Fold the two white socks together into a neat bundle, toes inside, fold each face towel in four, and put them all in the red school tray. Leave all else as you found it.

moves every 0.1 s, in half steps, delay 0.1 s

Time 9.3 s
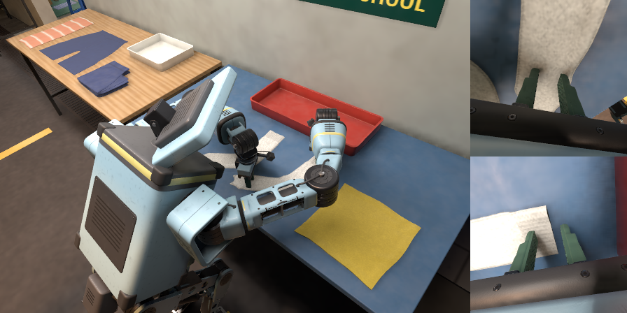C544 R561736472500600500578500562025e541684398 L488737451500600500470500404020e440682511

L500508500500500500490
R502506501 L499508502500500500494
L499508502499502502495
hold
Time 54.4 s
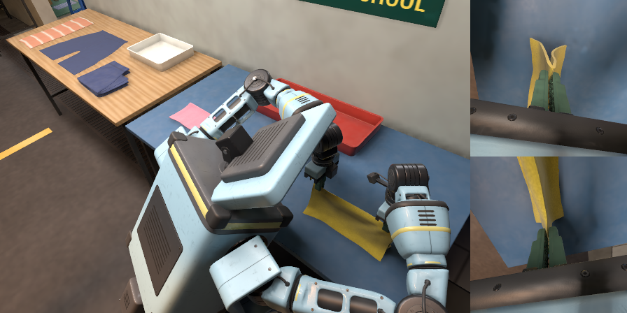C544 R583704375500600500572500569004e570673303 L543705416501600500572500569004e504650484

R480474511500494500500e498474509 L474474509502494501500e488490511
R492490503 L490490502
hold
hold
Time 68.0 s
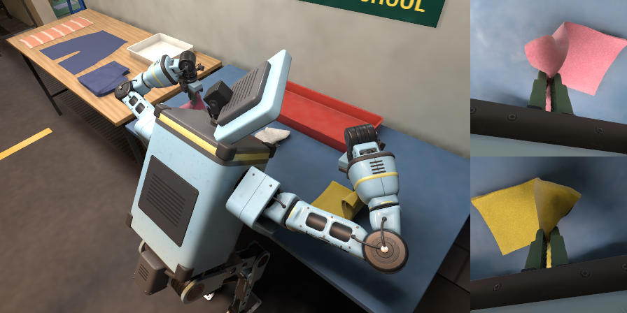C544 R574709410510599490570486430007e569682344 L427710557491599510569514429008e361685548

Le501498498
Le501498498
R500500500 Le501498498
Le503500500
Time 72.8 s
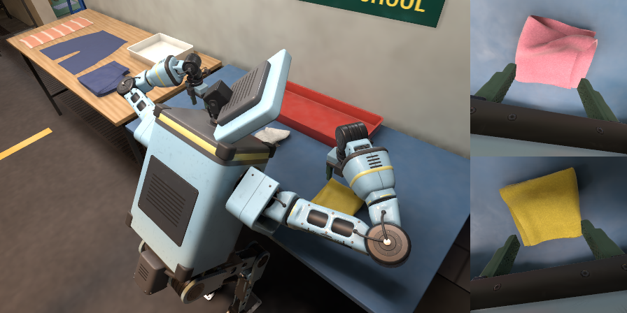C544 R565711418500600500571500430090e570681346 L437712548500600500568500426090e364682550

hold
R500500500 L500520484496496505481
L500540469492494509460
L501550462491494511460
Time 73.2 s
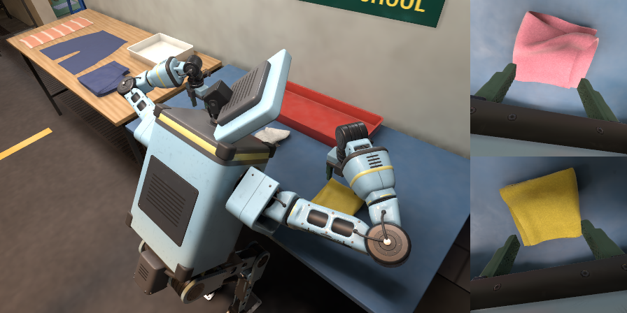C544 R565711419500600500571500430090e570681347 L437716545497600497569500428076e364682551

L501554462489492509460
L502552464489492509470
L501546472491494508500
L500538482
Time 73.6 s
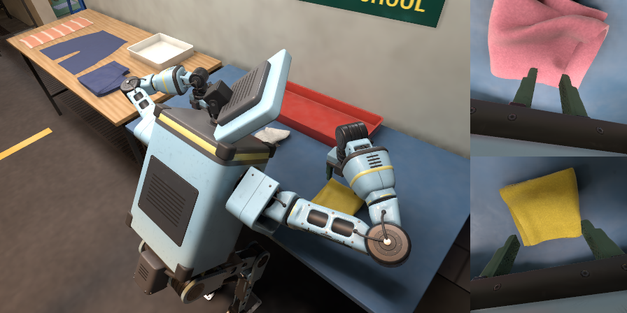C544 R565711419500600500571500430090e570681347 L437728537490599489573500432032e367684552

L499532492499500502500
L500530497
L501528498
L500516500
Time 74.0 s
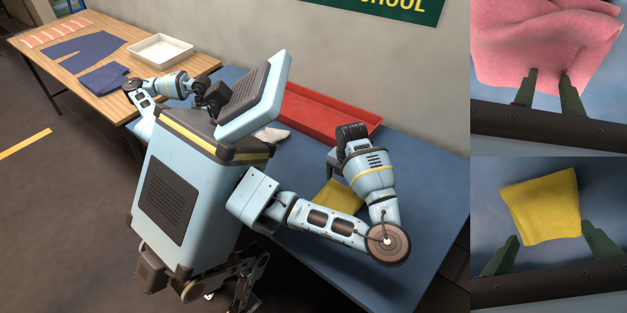C544 R565711419500600500571500430090e570681347 L437734536489599489573500432032e367685553

L500508500
L500506500500500500490
L500506500500500500490
L500506500500500500490
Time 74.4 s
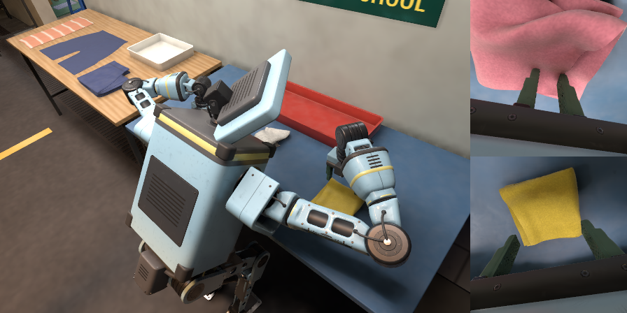C544 R565711418500600500571500430090e570681347 L437734536489599489573500432023e367685553

L500506500498500499490
L500506500498500499491
L500506500499500502493
L500506500499500502495
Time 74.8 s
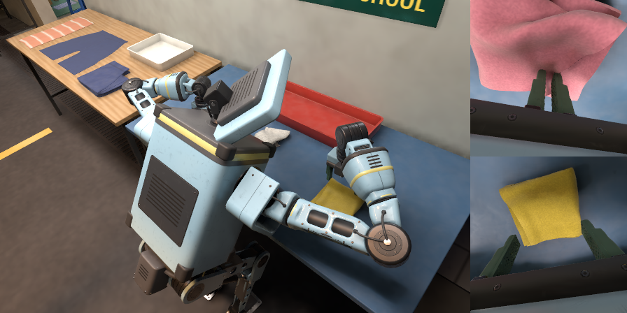C544 R565711418500600500571500430090e570681347 L438734536489599489573500432008e367685553

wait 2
L497508500
hold
L497506500500500500490
hold
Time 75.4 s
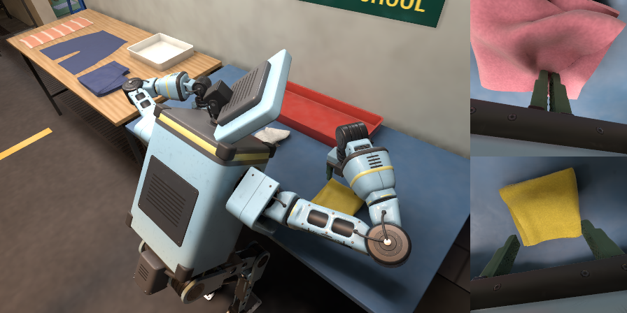C544 R565711418500600500571500430090e570681347 L438734536490599488573499432003e367685553

hold
L497500497
L498486490
L500480482
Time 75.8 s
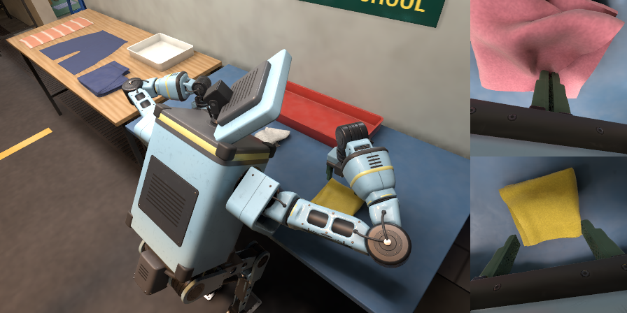C544 R565711419500600500571500430090e570681347 L437734536490599488573500432003e367685553

L504486474
L504494477
hold
L501498498500500500500
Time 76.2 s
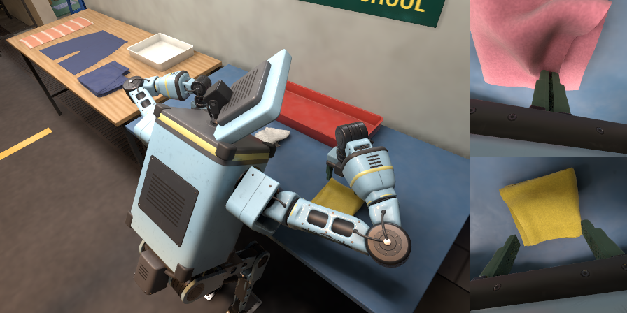C544 R565711419500600500571500430090e570681347 L438731531489599488573500432003e369684554

L500500500
hold
L500500500500500500540
L500500500500500500540
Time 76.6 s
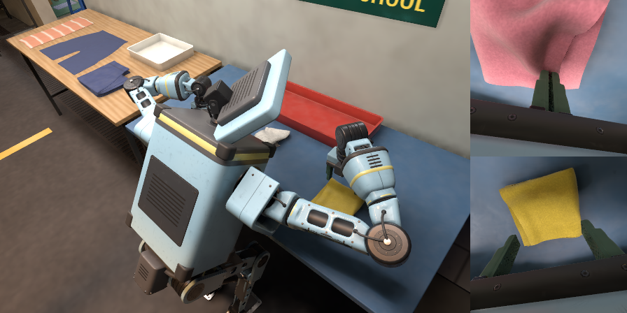C544 R565711419500600500571500430090e570681347 L438731531489599489573500432003e369684554

L500500500500500500540
hold
hold
hold
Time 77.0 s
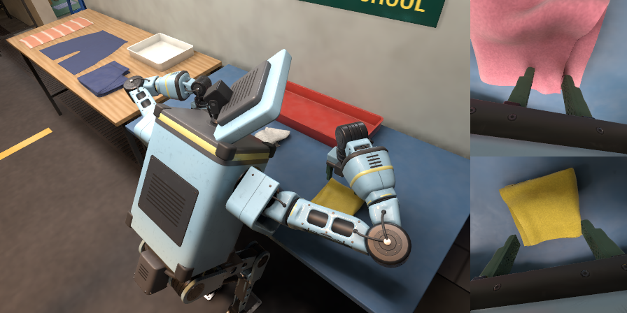C544 R565711419500600500571500430090e570681347 L438731531489599489573500432045e369684554

L500486500
L500462500
L501442517504500495527
L504430541512498489500
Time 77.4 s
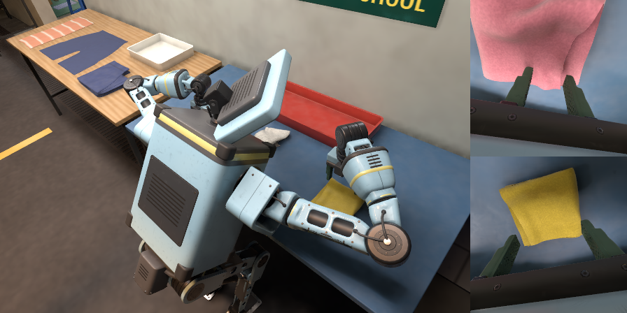C544 R565711419500600500571500430090e570681347 L438725531490599489573500432045e369682554

L505436552515498486540
L505452549513498488531
L503472534509498492500
L501488514
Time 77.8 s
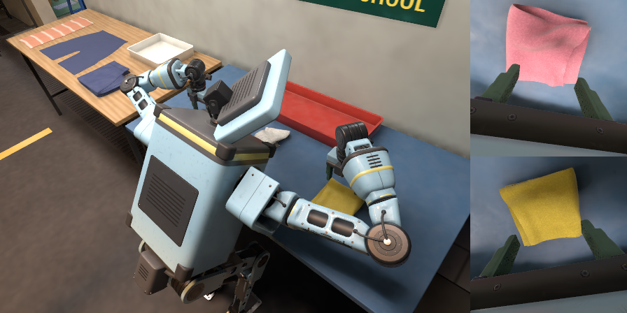C544 R565711419500600500571500430090e570681347 L439713542499600499574500433090e366681552

hold
hold
hold
L500500500
R499514502 L500514500
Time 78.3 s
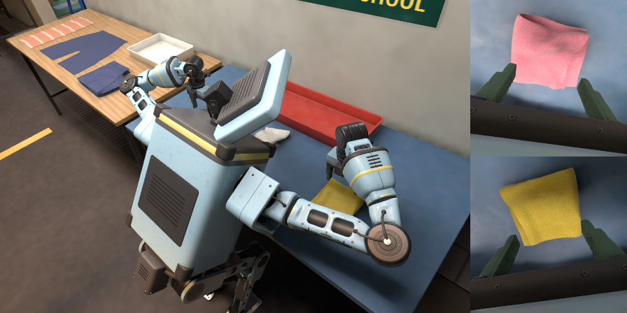C544 R565711419500600500571500430090e570681347 L439712543500600500574500433090e366681552

R497538503 L497540497
R497560503 L494560495
R496570505 L494568495501500498500
R497566503 L495566496
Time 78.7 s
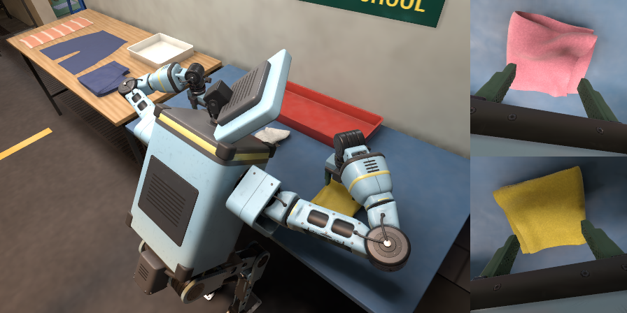C544 R564723419500600499571499430090e570684345 L438724542500600500574500433090e363685550

R499552502 L497552497
R499542502 L498542499
R499538502502498501500 L500538500
R498528499 L500530500
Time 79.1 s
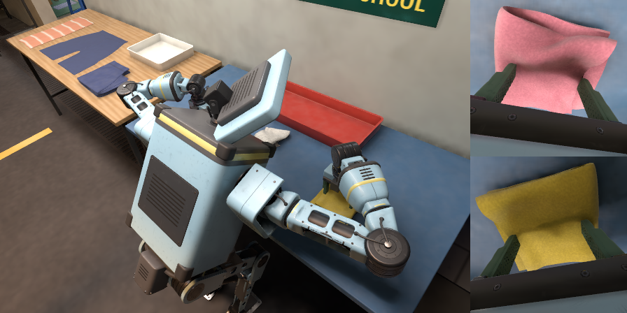C544 R564733420500600500572500430090e569686344 L438734541500600500574500433090e361687549

R498514499
hold
R500506500500500500490 L500510500499500502490
R500506500500500500490 L500510500499500502490
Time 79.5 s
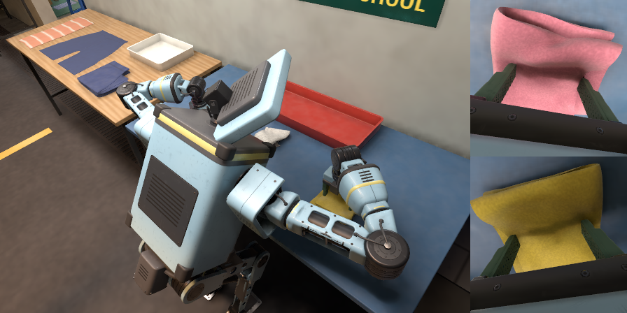C544 R564734420500600501572500430087e568687344 L438735541500600501574500433090e361687549

R500508500500500500490 L500510500499500502490
R500506500499500502490 L500510500498500499490
R500506500497500500490 L500508500498500499490
R500506500498500499490 L500508500499498502490
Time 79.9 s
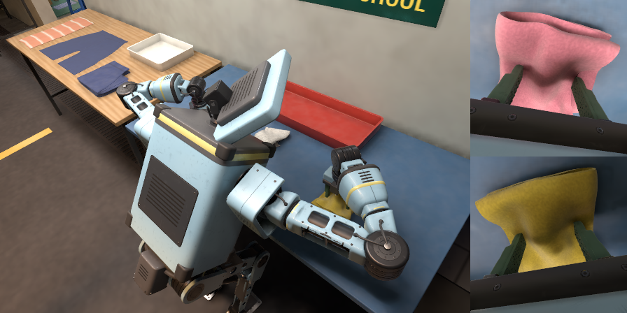C544 R564734420500600500572500430067e569687344 L438735542501600500574500433071e361687549

R500506500500500500490 L500510500499500502490
R501506498499502502490 L500510500499500502490
R501506498499502502490 L500508500500500500490
R500506500500500500490 L500510500500500500490
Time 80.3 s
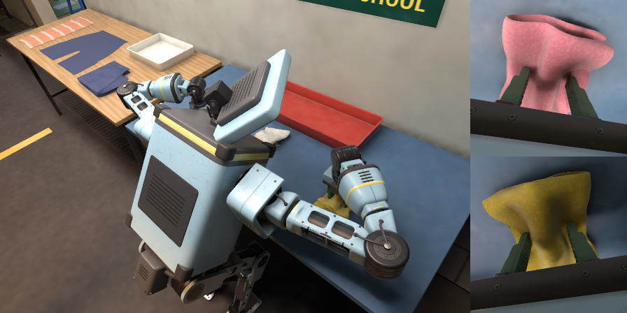C544 R564734420500600500571500430048e568687344 L438735542500600501574500433052e361687549

R500506500500500500490 L500510500499500502490
R500506500499500502490 L500508500497500500490
R500506500499500502490 L500510500497500500490
R500506500500500500490 L498510499500500500490
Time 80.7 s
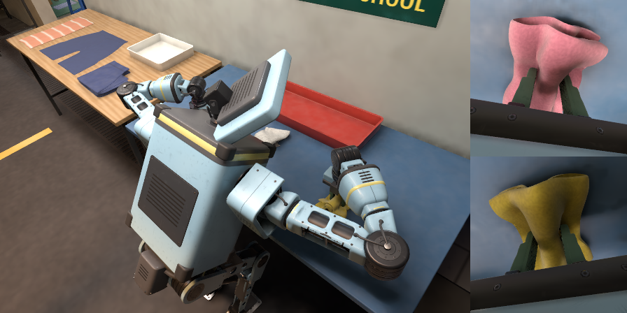C544 R564734420500600500572500430031e568687343 L438735542500600500574500433034e361687549

R500508500500500500490 L498510499500500500490
R500506500499500502490 L500510500499500502490
R500506500499500502490 L500510500499500502490
R502508501498500499490 L500510500499498502490
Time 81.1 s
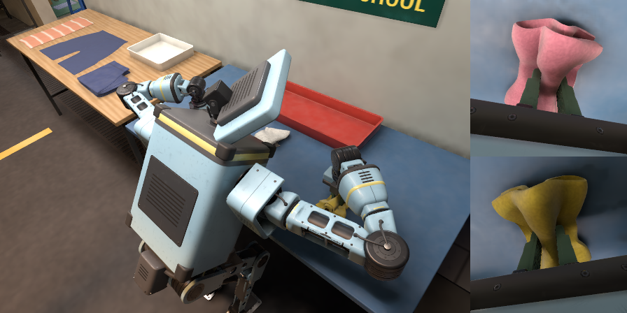C544 R564734420500600501572500430020e568687343 L438735541500600501574500433022e361687549

R500506500498502499490 L498510499499498502490
R500506500499502502490 L498512499499500502490
R503494505499500502491 L503498503499500502490
R505472512499500502491 L512476505499500502490
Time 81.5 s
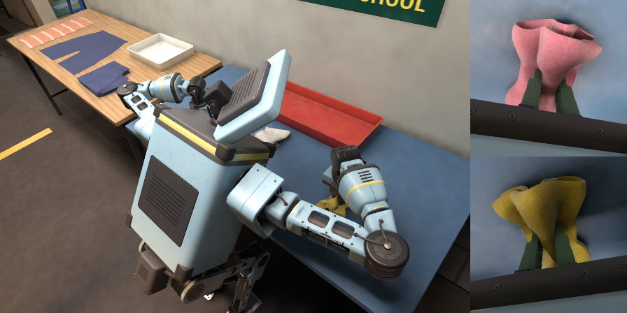C544 R564733420500600500572500430018e569686344 L438734541500600500574500433019e362687549

R507448522500502500500e510492513 L522454508500500500491e525480517
R508430528e520474535 L526432509500500500491e536472520
R508432525 L525428508500500500491e534470519
R507440522 L522442508
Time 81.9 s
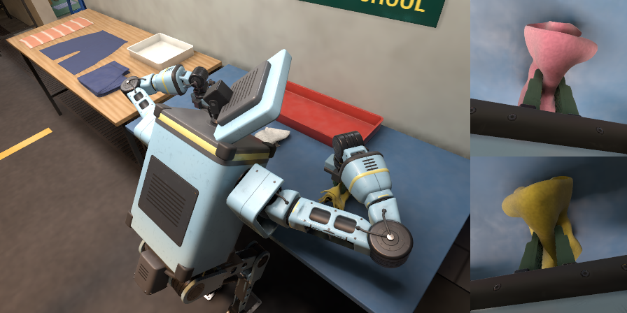C544 R566720425500600500572500430018e573682351 L443721543500600500574500433017e368682553

R505462515 L516460506
R502484507
hold
L498500499
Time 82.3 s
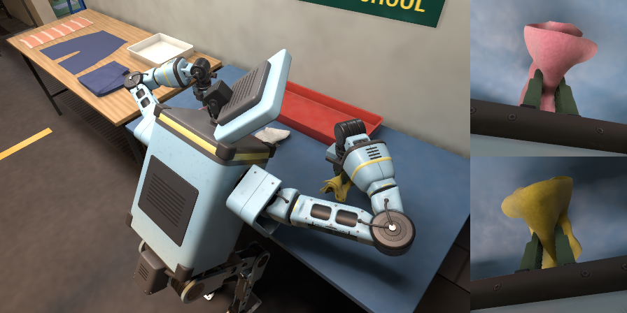C544 R566715427500600500572500430018e574680354 L445716544500600500574500433017e371680555

R500500500
hold
L502500501
R506494518 L518494507
R513486540 L541486514
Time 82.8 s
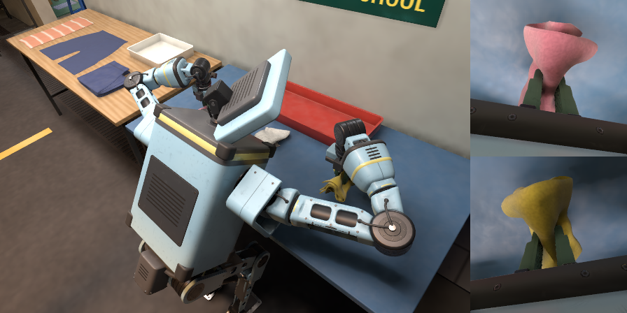C544 R567714428500600500572500430018e575679355 L447715544500600500574500433017e373679556

R520478565 L564480524
R525474582 L582474528
R527474592e524464589 L592472531e588462523
R527476594 L595476531
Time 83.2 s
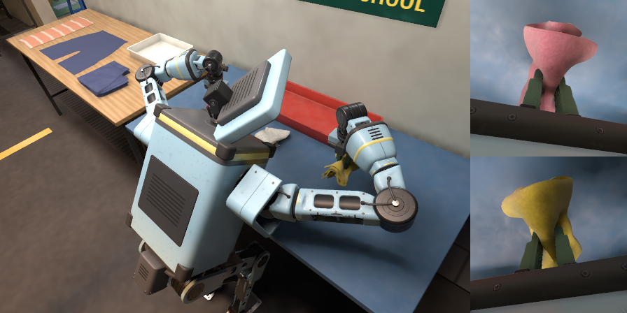C544 R572709445499600500572500430018e581673372 L464710550500600499574500433017e389673561

R527484594501500498500 L595484531501502498500
R527492594501496498500 L596492532501504498500
R528498596 L598498534501506498500
R530502597501496498500e498486591 L598502534501508498500e588488499
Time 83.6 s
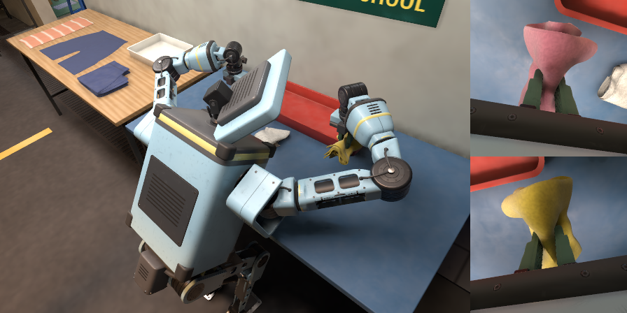C544 R578706466500600500573500431018e583669392 L485707557500600500572500431017e410669564

R529504599501494498500e493488591 L596502532501508498500e590488493
R528502596e487494592 L596502532501508498500e593494490
R528504596501496498500e483498593 L598504534501508498500e594498483
R530504597501494498500e475498597 L598504534501508498500e596498477
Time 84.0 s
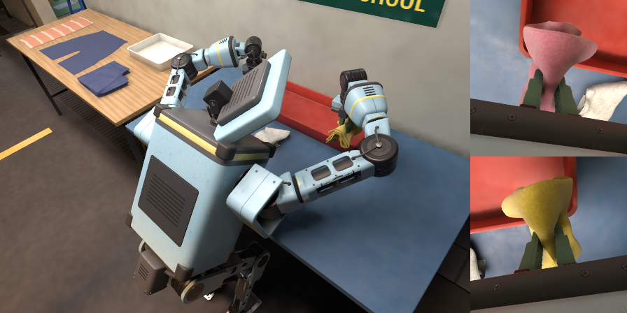C544 R584707488500600500575500434018e580667413 L506708565499600499569500427017e431667561

R528508596501494498500e469502597 L596506532501510498500
R528512596501494498500 L595510534501510498500
R526530580 L582530528501508498500
R519552558501496498500 L561552521501506498500
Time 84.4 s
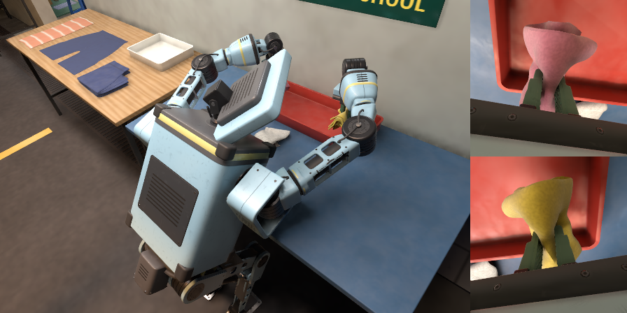C544 R590710508499600500577500436018e572669435 L526711571499600499565500424017e453669553

R511568533 L534568513
R505572512 L510574506501504498500
R502564501 L500566503
R500552497500498500500e508520494 L498552499
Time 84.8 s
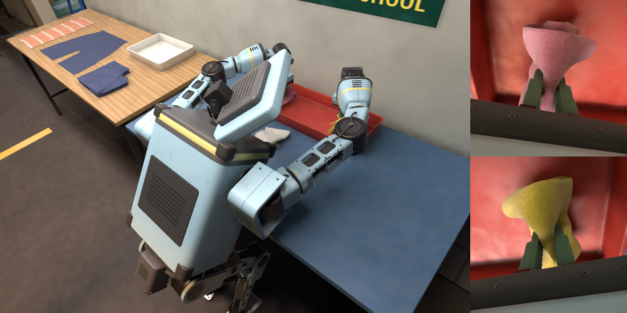C544 R591725512500600500577500436018e571677439 L530726573500600500564500423017e456677553

R500542497e505516497 L498542499
R498538499e504516498 L500538500
R500528500500498500500 L500526500
R500514500 L498516499
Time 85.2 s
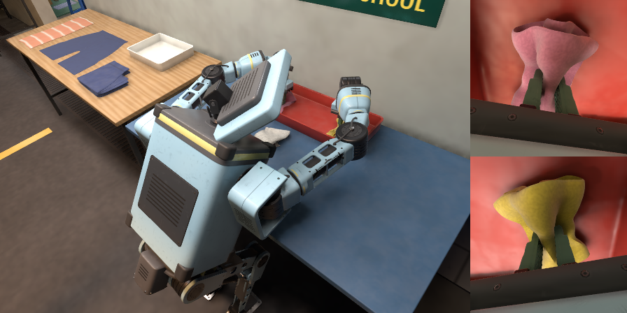C544 R591732512500600500577500437018e572680438 L530732573501600500564500423017e456680554

hold
hold
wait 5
R500508500499498502540 L500514500499502502540
R500510500499498502540 L500514500499502502540
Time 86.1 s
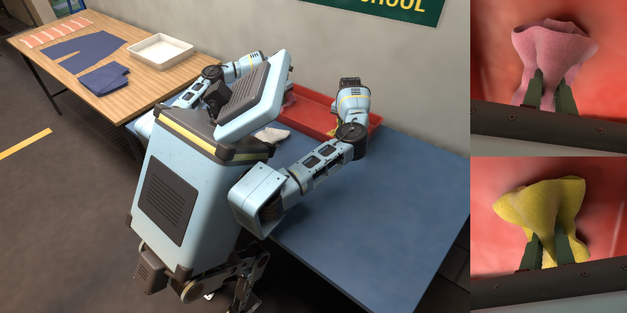C544 R591732512500600500578500437024e572680438 L530732573501600500564500423021e456681554

R502508501500500500540 L500510500500500500540
R502508501500500500540 L499506502502500501540
R500508500498500499540 L499508504499500502540
L500508503499500502527
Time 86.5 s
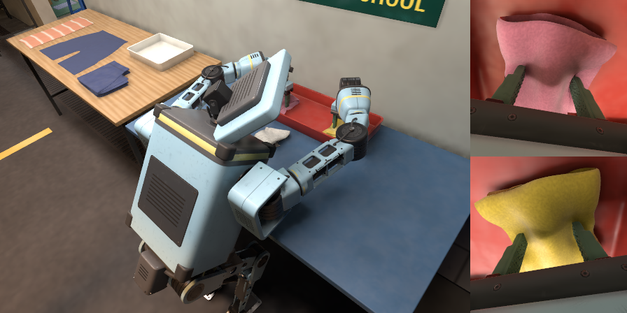C544 R591732512500600501578500437081e572680438 L530733573500600500563500422080e456681554

hold
hold
L499506502
R501492498 L497488500
